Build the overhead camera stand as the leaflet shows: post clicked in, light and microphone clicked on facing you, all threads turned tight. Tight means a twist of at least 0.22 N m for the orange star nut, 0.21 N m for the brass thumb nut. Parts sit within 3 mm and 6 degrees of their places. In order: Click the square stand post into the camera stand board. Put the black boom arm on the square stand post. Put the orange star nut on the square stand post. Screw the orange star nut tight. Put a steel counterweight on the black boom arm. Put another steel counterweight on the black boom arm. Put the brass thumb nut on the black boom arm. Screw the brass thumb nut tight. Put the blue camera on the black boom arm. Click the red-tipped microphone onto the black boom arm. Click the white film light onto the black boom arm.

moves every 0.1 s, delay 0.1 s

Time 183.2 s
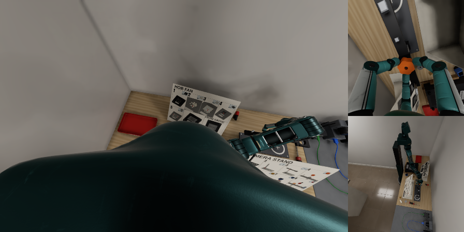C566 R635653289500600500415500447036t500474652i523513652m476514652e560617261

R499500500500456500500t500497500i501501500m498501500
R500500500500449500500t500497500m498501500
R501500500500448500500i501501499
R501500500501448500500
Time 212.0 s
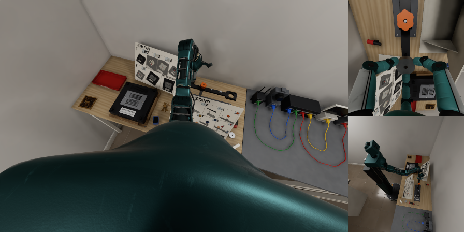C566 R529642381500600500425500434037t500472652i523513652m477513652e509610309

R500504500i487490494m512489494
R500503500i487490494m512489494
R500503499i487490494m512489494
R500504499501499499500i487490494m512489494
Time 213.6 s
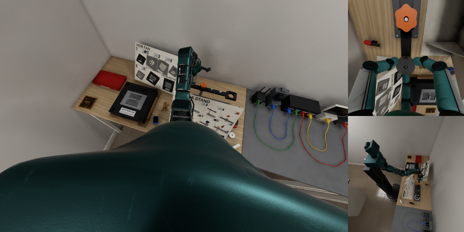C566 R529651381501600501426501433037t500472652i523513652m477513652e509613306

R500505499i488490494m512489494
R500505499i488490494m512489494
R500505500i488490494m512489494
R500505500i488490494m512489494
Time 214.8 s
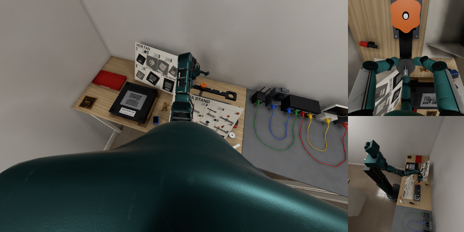C566 R529658381501600501426501433037t500472652i523513652m477513652e509615305

Ri488490494m512489494
Ri488490494m512489494
Rt500508497i491493496m508492496
Rt500502499i497498499m503498499
Rt500499500i501500500m499500500
Rt500499500i501501500m499501500
Rt500498500i502501500m498501500
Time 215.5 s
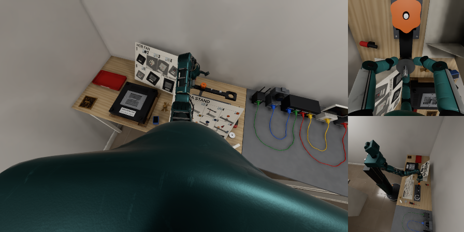C566 R529658381501600501426501433039t500471652i524514652m476514653e509615305

Rt500498500i502501500m498501500
Rt500495500i504503500m496502500
Rt500497500
hold
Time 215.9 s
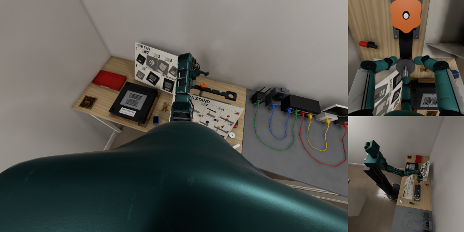C566 R529659381501600501426501433045t500468652i526515653m473515653e509615305

hold
hold
hold
R500489500t500498500i503501500m498501500
R501477500500501500500
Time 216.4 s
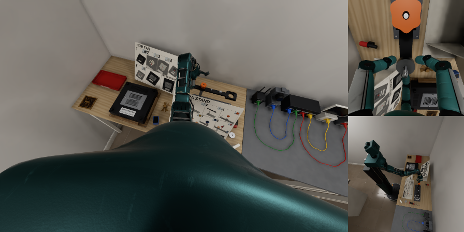C566 R529658381501600501426501433051t500466652i529517653m471517653e509615305

R506466500501507501500t500498500m498501500
R514464500502515502500
R525470499503526504500
R533480498503535505500
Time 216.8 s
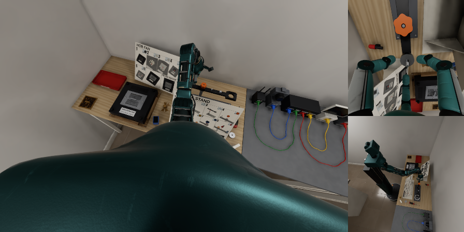C566 R533645381499600503417501444055t500464652i531518653m469518653e510612308

R538490496503539505500
R540495495503539505500
R540498494503539505500
R540500493503539505500
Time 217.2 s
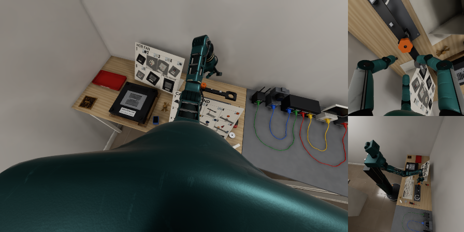C566 R548641380495599510400495496056t500464652i531518653m469518653e518605312

R540502492504539504500
R540503491504539504500
R540504490505539505500
R541505488505539505500
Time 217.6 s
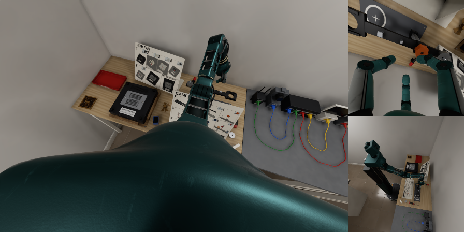C566 R565642377496598519414487550056t500464652i531518653m469518653e528597314

R540506486505539505500
R539505486506539505500
R538505485507539505500
R536505483507539506500
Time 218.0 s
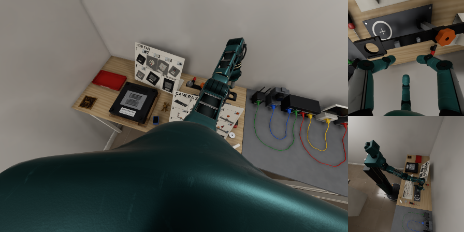C566 R581644371502596528455476586056t500464652i531518653m469518653e539590313

R534505481506539506500
R533505481506539506500
R531505480507539507500
R528505479507538508500
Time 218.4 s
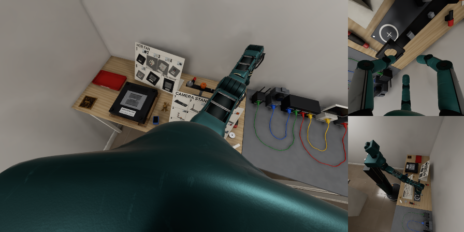C566 R596646364511594533510466593056t500464652i531518653m469518653e550583309

R526505478506538508500
R524505478506538509500
R522506477506538510500
R521508476505538510500
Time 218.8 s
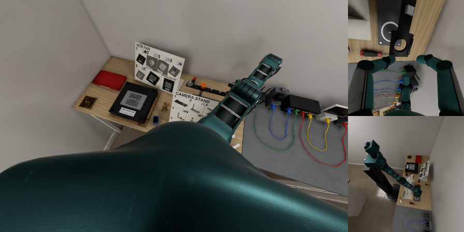C566 R607648355518592534561463570056t500464652i531518653m469518653e559582302

R519509475504538510500
R517510475504538511500
R515511475504538512500
R514513476503538512500
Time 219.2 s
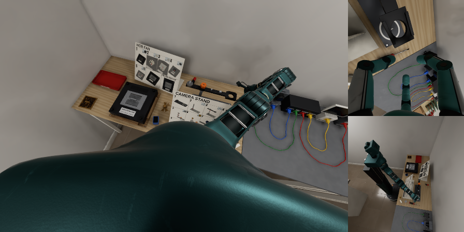C566 R614652344521594528593472524056t500464652i531518653m469518653e566585294

R513514475502538511500
R511516474502538511500
R509519473502538512500
R507521472501537512500
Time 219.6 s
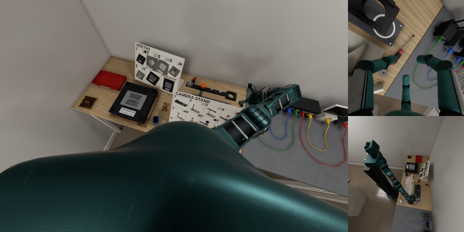C566 R619659334519596520595488470056t500464652i531518653m469518653e569591284

R503525471500537512500
R499530469499538511500
R492537466497538510500
R486541464496537510500
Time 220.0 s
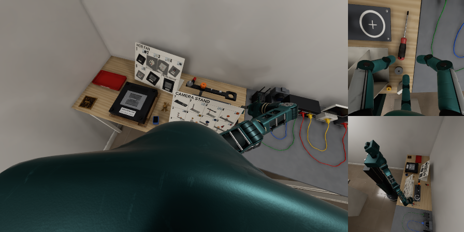C566 R620670321510599511566502425056t500464652i531518653m469518653e567603275

R482542466496533508500
R480542469497529506500
R481539474497523504500
R483535479497517503500
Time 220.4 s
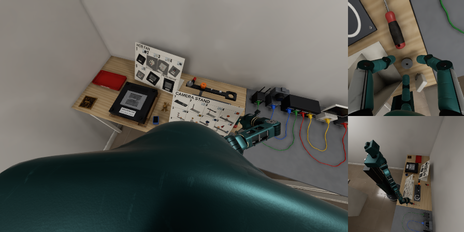C566 R612688307502600503525503403056t500464652i531518653m469518653e556619265

R489529486498511501500
R492523491498506501500
R496513496499503500500
hold
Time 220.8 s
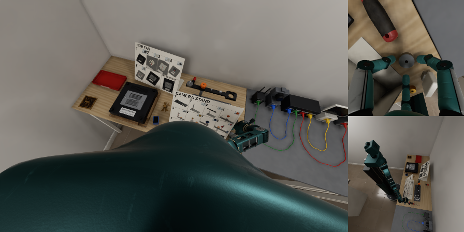C566 R608699301500600500511500401056t500464652i531518653m469518653e550625261

hold
hold
R501504500
R501508500500499500500
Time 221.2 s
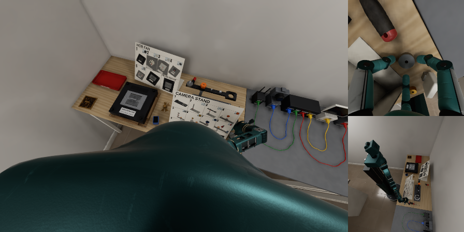C566 R608699301500600500511500401056t500464652i531518653m469518653e549625261

R501510500
R500510500
R500509500
R500507500
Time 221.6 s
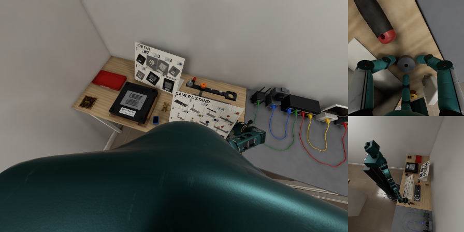C566 R608703301500600500511500401056t500464652i531518653m469518653e551624262

hold
hold
hold
Rt500505500i495497500m505497500
hold
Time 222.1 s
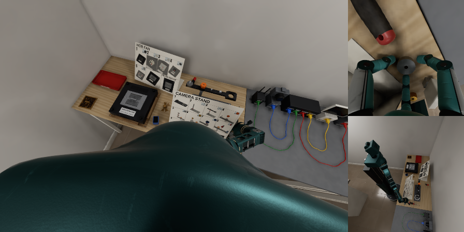C566 R608705301500600500511500401056t500464652i531518653m469518653e552623262

Rt500505500m505497500
Rt500505500i495497500m505497500
Rt500505500i495497500m505497500
Rt500505500m505497500
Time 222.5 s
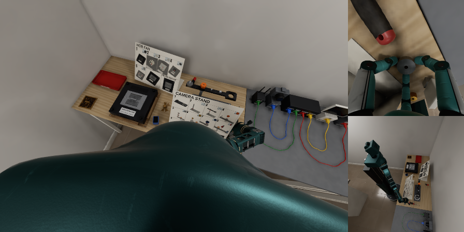C566 R608705301500600500511500401043t500470652i526515653m474515653e552623262

Rt500501500i499499500m502499499
Rt500504498i494496497m507496497
Rt500508497i488493495m512493495
Rt500512495i485491493m516491493
Rt500511496
hold
Rt500507498i490494496m510494496
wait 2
R500493500
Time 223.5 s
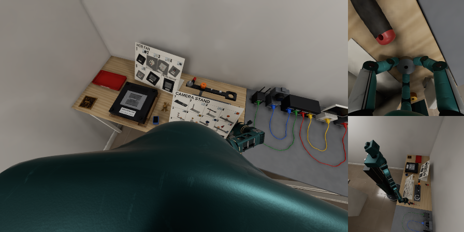C566 R608705301500600500511500401038t500473652i524514652m476514653e552623262

R501484501
R504471503500499501500
R508459507500498501500
R512450513501496501500t500509497i489494496m512493495
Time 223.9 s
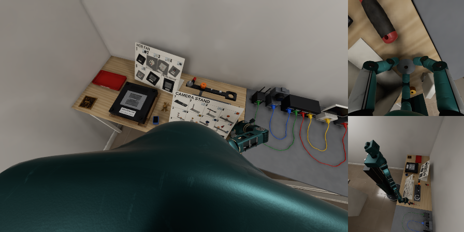C566 R609696302500600500512500401038t500473652i524514652m476514653e551624262

R514445519501493501500t500510496i488493495m513492494
R515443524501491500500t500511496i486492494m515491494
R514441527500489500500
R509442530500487499500
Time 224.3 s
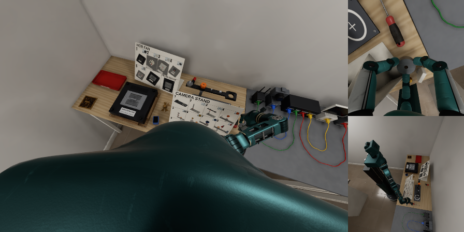C566 R615674310499600502522502403037t500473652i524514652m476514653e557618266

R505442534499486498500
R498444536499487498500
R493446539499487498500
R482452541499488499500
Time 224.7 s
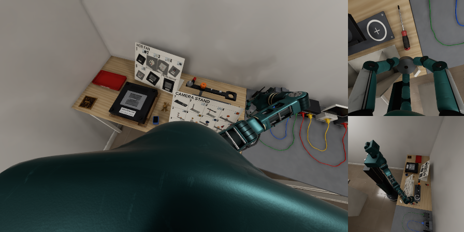C566 R616650325502600501541500409037t500473652i524514652m477514653e564605276

R473459543498489499500
R462469543498490500500
R454477542498491500500
R447484539498492501500
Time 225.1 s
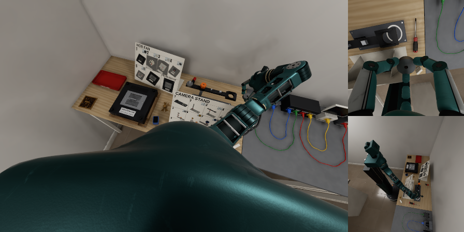C566 R604635342503600498555497416037t500473652i524514652m477514653e563597288

R445489537499493501500
R443493534499494502500
R443495533499495502500
R442498531500496501500
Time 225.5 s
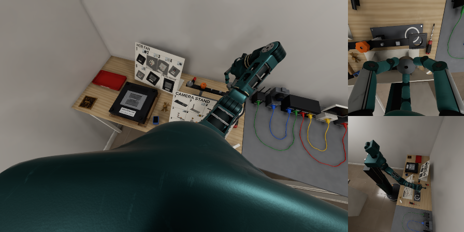C566 R581630357502600496562496422037t500473652i524514652m477514653e553598299

R440499530501496501500
R439501529501497501500
R440503528501498501500
R441507526502498501500
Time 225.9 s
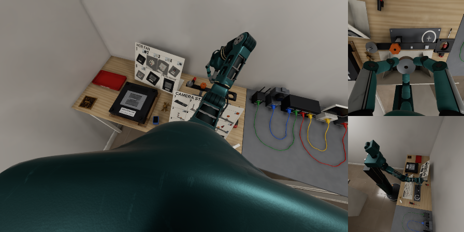C566 R556631370501600497566497425037t500473652i524514652m477514653e540601306

R444510524
R452514520502499500500
R461518515502499501500
R475520509
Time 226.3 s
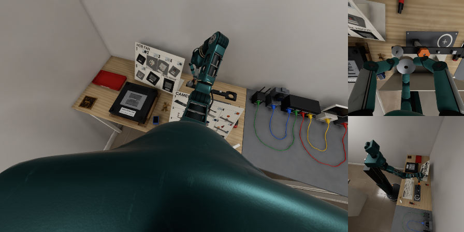C566 R534636379501600499568499426037t500473652i524514652m477514653e527604310

R486519505
R495512501501500500500
R499504500
hold
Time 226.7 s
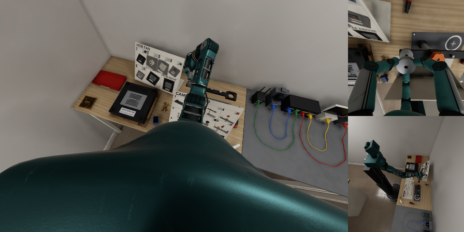C566 R529642381500600500568500427037t500473652i524514652m477514653e523607309

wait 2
R500501500
R500504500500501500500
R500505499
R500505499500501501500
